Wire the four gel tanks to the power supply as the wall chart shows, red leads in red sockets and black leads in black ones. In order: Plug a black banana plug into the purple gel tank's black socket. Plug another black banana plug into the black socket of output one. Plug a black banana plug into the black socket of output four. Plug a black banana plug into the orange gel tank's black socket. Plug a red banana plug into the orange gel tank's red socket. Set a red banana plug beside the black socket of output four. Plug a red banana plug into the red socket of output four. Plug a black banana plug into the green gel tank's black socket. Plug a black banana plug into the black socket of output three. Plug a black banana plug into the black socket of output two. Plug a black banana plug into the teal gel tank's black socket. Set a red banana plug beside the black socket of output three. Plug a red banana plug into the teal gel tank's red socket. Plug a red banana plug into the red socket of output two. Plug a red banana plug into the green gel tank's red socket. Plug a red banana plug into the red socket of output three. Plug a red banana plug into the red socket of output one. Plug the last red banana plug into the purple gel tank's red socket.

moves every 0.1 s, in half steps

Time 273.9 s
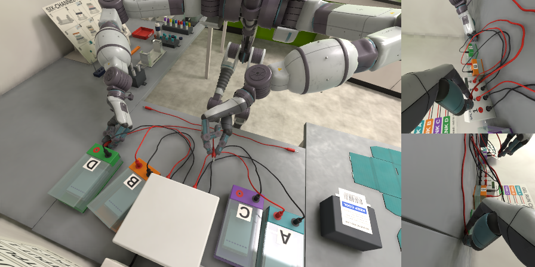C552 R418654357448557436574493433005t520540653i524577654m509554592e398592513 L519622330493557418600509498000t522455653i524429655m509444579e655553385

R498500499t503500500
hold
Ri500500501
hold
Rt503499500
Rt502502500i500498500
Rt501505500i500495500
Ri501494500
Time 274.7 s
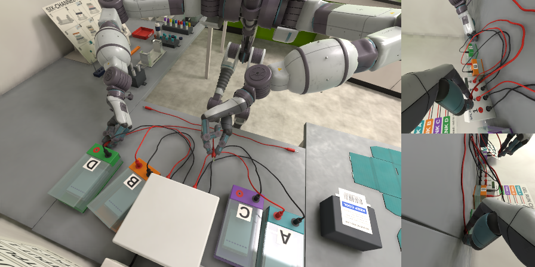C552 R418654357448558437574493433001t521542653i524574655m509554592e398591513 L519622330493557418600509498000t522455653i524429655m509444579e655553385

Rt501505500i501494500
Rt501501499i501497499
Rt501506498i501492497m500500499
Rt502512496i502487495m500500496
Rt502516495i503484494
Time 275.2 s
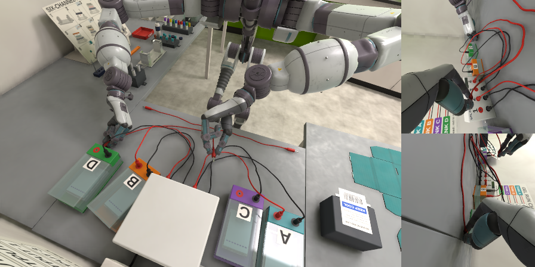C552 R418654357449558436574493433000t521544653i524571655m509554590e398591513 L519622330493557418600509498000t522455653i524429655m509444579e655553385

Rm500500496
Rm500500496
Rm500500496
Rm500500496
hold
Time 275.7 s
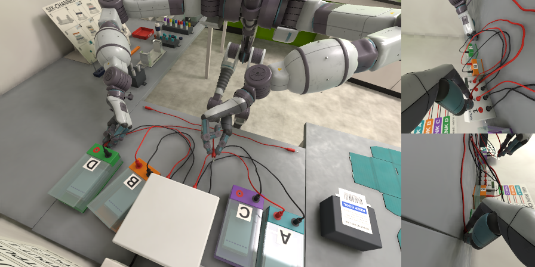C552 R418654357449557436574493433000t521545653i525571655m509554583e398591513 L519622330493557418600509498000t522455653i524429655m509444579e655553385

Rm500500496
R499498502
R501492503
R501486503t502512496i501488496m500501498
R504482502t502508498i501493498
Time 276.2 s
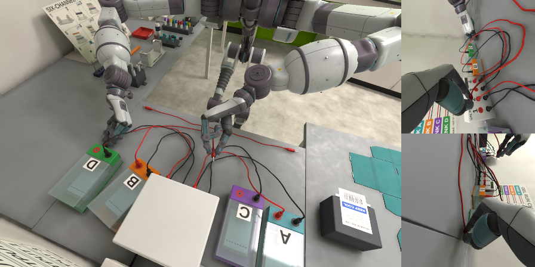C552 R418652357448558437574493433000t521544653i524571655m509555579e398591514 L519622330493557418600509498000t522455653i524429655m509444579e655553385

R502488501t501506498i500494498m500501499
hold
R500500500i501493498
hold
R500498500
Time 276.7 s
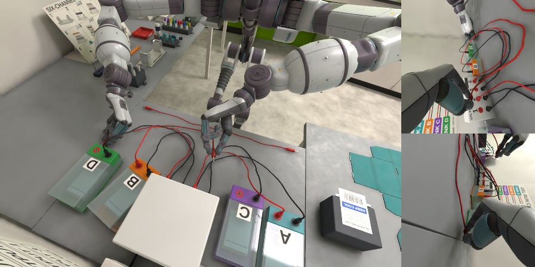C552 R418651357448558437574493433000t521544653i524571655m509555579e398590514 L519622330493557418600509498000t522455653i524429655m509444579e655553385

R501486503 L497500501
R502470505 L494500499
R503454508 L492500498
R503446508 L490500498
R501448507503504495500 L489500499
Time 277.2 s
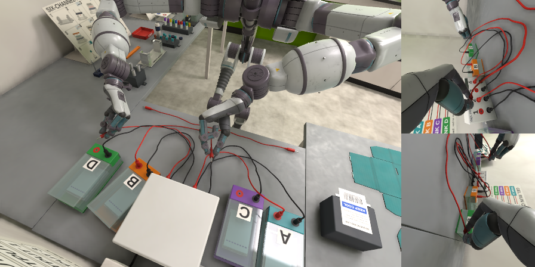C552 R419640359449558437574493433000t521544653i524571655m509555579e397585516 L517622330493557418600509498000t522455653i524429655m509444579e654553384

R502460505503506488500 L489500499500502500500
R499470502505508485500e500478500 L490500498500504500500
R498476499507510481500e501478494 L488500497500504500500
R499478497505512480500t502508498e501484494 L490500498500504500500
R498480499505512480500t502507498e501490498 L490500498500504500500
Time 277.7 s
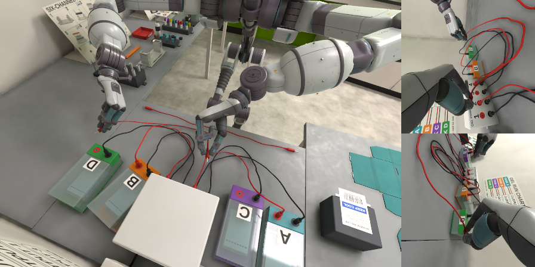C552 R419633360453569444566485426000t521544653i524571655m509555579e397580516 L514622329491557419599509495000t522455653i524429655m509444579e651554384

R498480499507512479500 L490498498500504500500
R498482499507512479500 L490498498500504500500
R496486498505512480500 L492504498500504500500
R497482497505512480500 L490502498500504500500
R497482497507512479500 L490500498500504500500
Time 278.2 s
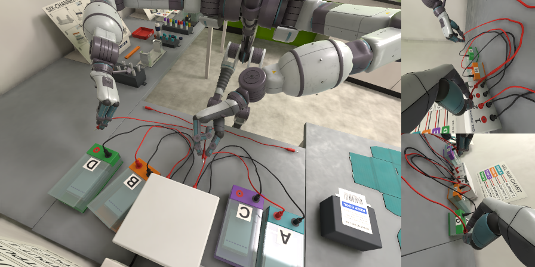C552 R419629360461579452555478419000t521544653i524571655m509555579e398578515 L511622329488557419599509492000t522455653i524429655m509444579e650553383

R497482497506510478500 L490500498500504500500
R495482496505510480500 L490500498500504500500
R495482496505512480500 L492502498500504500500
R495484496507512481500 L493500497500504500500
R494486495507512481500 L491500496500504500500
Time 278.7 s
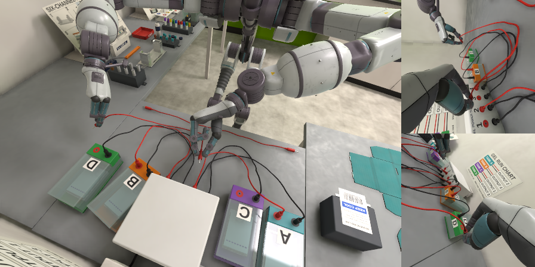C552 R418625359473588461541474413000t521544653i524571655m509555579e398576513 L509622328485557419599509488000t522455653i524429655m509444579e648553383

R493486492506512478500 L490500498499506502500
R493488492506512478500 L492502498
R493488490505510480500e503490488 L493502497502504501500e498504499
R493488490507510481500 L491500496500506500500e491492500
R492488490507512481500 L491502496500506500500e491490500
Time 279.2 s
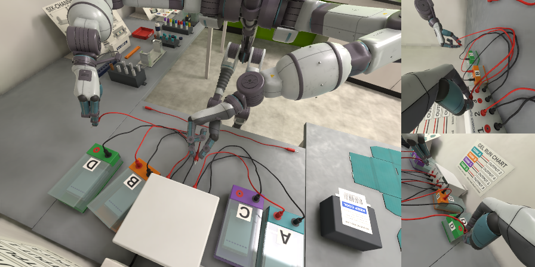C552 R417622357488594469525472407000t521544653i524571655m509555579e399574510 L506622327481557420598509483000t522455653i524429655m509444579e647553382

R492490490505512480500 L490500498500504500500e492498498
R489492490505512480500 L491504496500504500500
R490494489505512480500 L491504496500504500500
R492494488505510480500 L491504496500504500500
R492494488507510481500 L491504496500506500500
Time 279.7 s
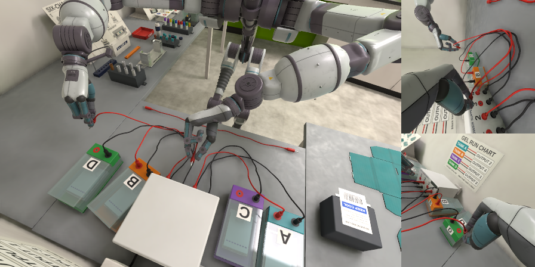C552 R415620354504596474510474404000t521544653i524571655m509555579e399574506 L503623326478557421597509479000t522455653i524429655m509444579e645553382

R491496487507512481500 L492504494500506500500
R489496486505512480500 L494504493500504500500
R491498487505512480500 L494504495500504500500
R490498489505510480500 L492504494500504500500
R490498489507510481500 L492506494500504500500
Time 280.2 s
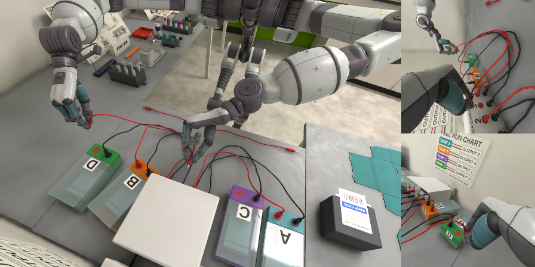C552 R413619351520596478495479402000t521544653i524571655m509555579e400575502 L501625324474557422596509475000t522455653i524429655m509444579e644554381

R489500486507512481500 L494506493500506500500
R490500484505512480500 L494506493
R491500487505512480500 L494506493500504500500
R491500487504510482500e504498486 L494506493500504500500
R489502486506510483500 L494506493500504500500
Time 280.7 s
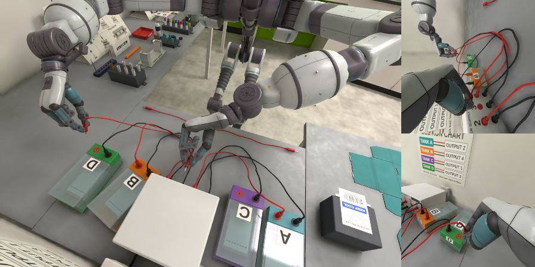C552 R411619347535592480481486403000t521544653i524571655m509555579e401575497 L499626323471557423595509471000t522455653i524429655m509444579e642555381

R489502486507512481500 L496508494500504500500
R491504487505512480500 L497510492500504500500t501487496
R489506486505510480500 L497510492502504501500
R489508486507510481500 L497510492500504500500
R489510486507512481500 L497510492
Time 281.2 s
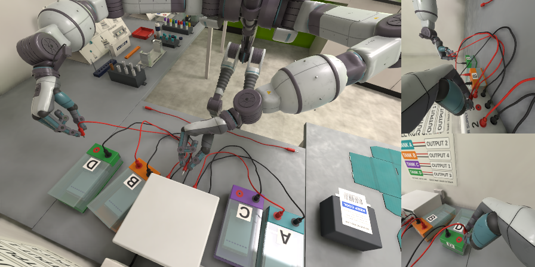C552 R409620343549585482470497405000t521544653i524571655m509555579e403577492 L498629321468557424594509467000t521455653i524429655m509444579e641556380

R491514487503510484500 L496508494
R492522488502506490500 L498506495
R494528493 L498504495
R497520497
L500500500
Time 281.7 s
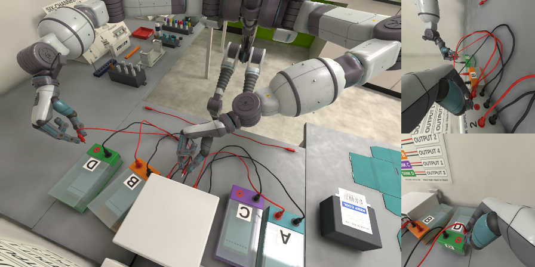C552 R408625341554582481466501406000t521544653i524571655m509555579e404581489 L497630319468557424594509467000t521455653i524429655m509444579e640558380

hold
hold
R518504495495500497500e498498499 L499514493504502500500
R534510489493500497500 L496530485507502499500
R535516487495500497500 L493534481504502500500
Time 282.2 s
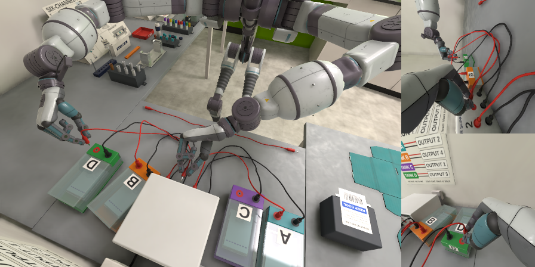C552 R412626340555581478466498406000t521544653i524571655m509555579e404580489 L497634317468559426594509467000t521455653i524429655m509444579e638558379

R529518489 L491530482
R519516493 L493520486
R510510498 L495508491
hold
R502500501 L500500500
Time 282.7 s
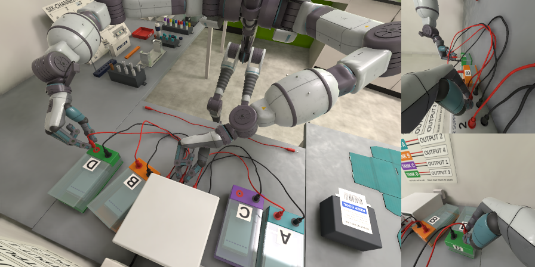C552 R416629338555580478466497406000t521544653i524571655m509555579e404582489 L496638315467559426594510466000t521455653i524429655m509444579e636562378

hold
hold
R498506499 L499500497500498500500
R498510499500498500500 L498500495
R498508499 L497502492498498499500
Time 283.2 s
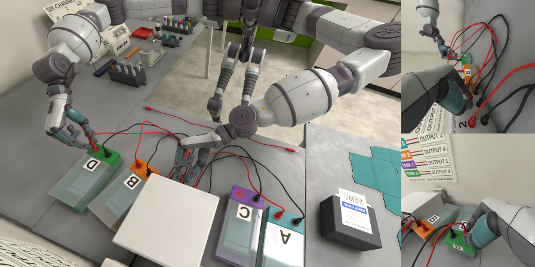C552 R416630338556580478467497406000t521544653i524571655m509555579e404583488 L495638314468559426594510467000t521455653i524429655m509444579e636562378

R500506500 L497502492
R500504500
R500504500 L499498497
hold
hold
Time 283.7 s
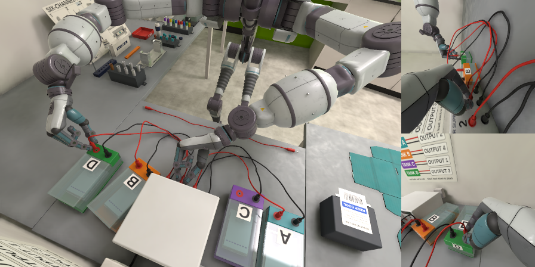C552 R416631338556580478467497406000t522544653i524571655m509555579e404583488 L495638313469559425594509468000t521455653i524429655m509444579e635563378

hold
hold
hold
R499500502 L499500497
hold
R500502500 L499500497
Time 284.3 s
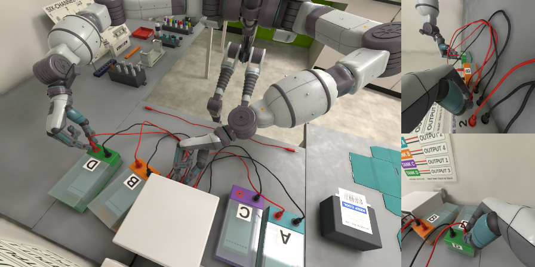C552 R415631339556580478467497406000t522544653i524571655m509555579e404583488 L495638313469559425594509468000t521455653i524429655m509444579e634563378

L499500497
L499500497
R500502500 L499500497
Rt500506499
hold
hold
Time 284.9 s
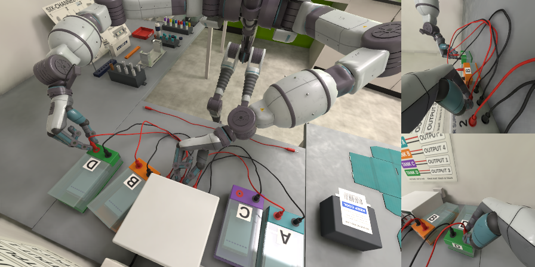C552 R416631339556580478467497406000t521544653i524571655m509555579e404584488 L495638312469559425594509468000t521455653i524429655m509444579e634562378

hold
hold
R499504497
hold
Lt503487496
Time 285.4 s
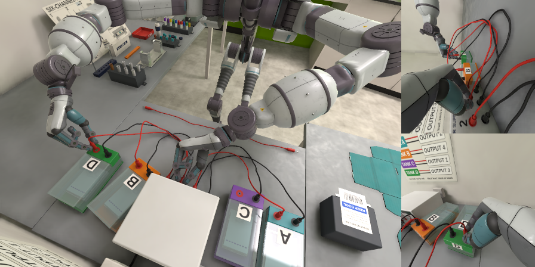C552 R415632338556580478467497406000t521544653i524571655m509555579e404584488 L495638312469559425594509468000t521455653i524429655m509444579e634562378

Rt501508497i501492497
Rt501510497i502490497
Rt501512496i502488496
R500502500t501507498i501493498 L499502497
R500504500t501509498i501492498
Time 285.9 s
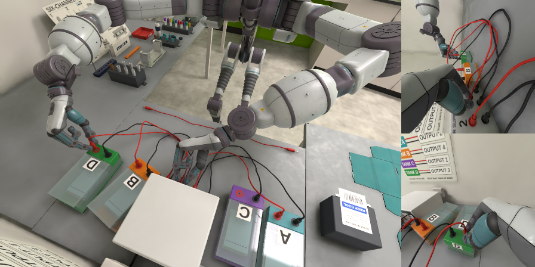C552 R415632338556580478467497406000t521544653i524571655m509555579e404584488 L495638312469559425594509468000t522455653i524429654m509444579e634562378

R500504500t501506498i501494498 L497500497
R500504500t500507498i501493498 L498500495
R500506500t500509498i501491497
Rt501511497i502490496 L500502496
R501506498t501512496i502488496
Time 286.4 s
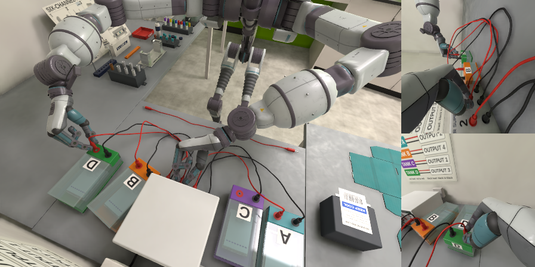C552 R415632339556580478467497406000t521544653i525570655m509555579e404584488 L495638312469559425594509468000t522455653i524429654m509444579e633562378

Rt501513496i502487496 L498502495
R501508498t501515495i502486495
Ri502485495
hold
hold
R500508500
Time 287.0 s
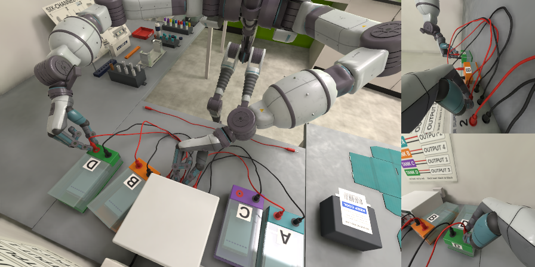C552 R416632338556580478467497406000t521545653i524570655m509555579e404584488 L494637311469559425594509468000t522455653i524429654m509444579e633562378

hold
R500510500
hold
R501510498502500501500
R501512498
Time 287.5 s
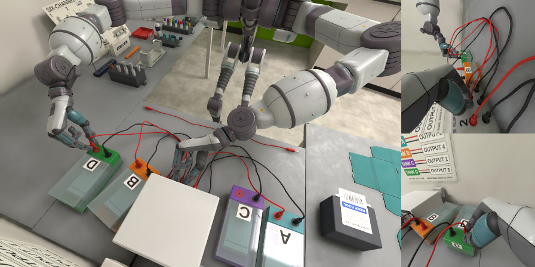C552 R415632339556580478467497406000t521545653i524570655m509555579e404584488 L494637311469559425594509468000t522455653i524429654m509444579e633562378

hold
L499502497
hold
Lt501487496
hold
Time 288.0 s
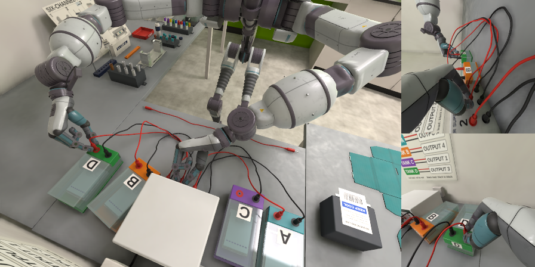C552 R416633339555580478467497406000t521545653i524570655m509555579e404584488 L494638311469559425594509468000t522455653i524429654m509444579e633562378

Rt501511497i502489496 Lt501490497i502510496
R500502500t501504499i501496499 Lt500497499i500504499
R500500500t500499500i500501500 L500502500t501500500i500499500
R501500498502500501500 L501504503t500501500
R503500497504500502500i500501500 L501506503497500501500i500499500
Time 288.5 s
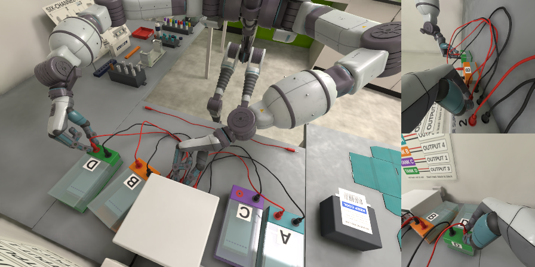C552 R416633339555581479467498406001t521543653i524572655m509555579e404584488 L495638311469559425594509468001t522457653i524427655m509444579e633563378

R506500496504500502500t500499500 L501508503t500501500
R506498496504500502500t500498500i499502500 L501508503497500501500i500499500
R505498498t500498500 Lt501501500
R503498499
hold
Ri500501500m500500502
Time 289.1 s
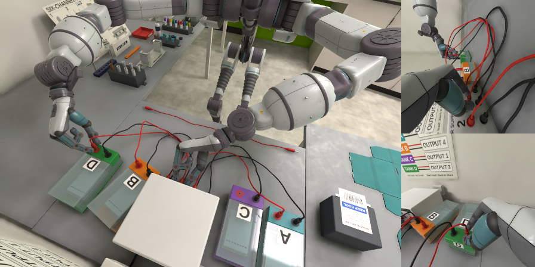C552 R417633338554582481467500406004t520540653i524574655m509555579e404583487 L495639312468557424594509468003t522458653i524426655m509444579e635566377

hold
Ri500501500m500497505
Rt501503500i501495500m499499513 Lt499497500i500503500m500502514
Rt501505500i501494500 Lt499496500i500504500
Ri501494500 Lt499498500i499500500
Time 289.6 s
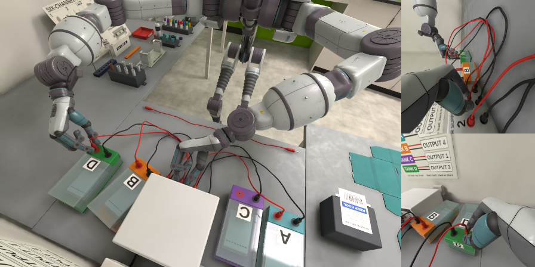C552 R417633338554582481467500406000t521542653i524572656m508554592e404583487 L495639312468557424594509468000t522457653i524427655m509446591e635566377

Rt501506498i501492497m500501501 Lt501487496i502513496m500499502
Rt503520493i504478491m500500497 Lt503473489i505526488m500500497
Rt504534485i506466483m501499496 Lt505464483i508536481m500500496
R500500500t505538483i506464481m500500496 L498500499i507535482m500500496
R500502500i506463480m500500496 L499500497t505464483i507536482m500500496
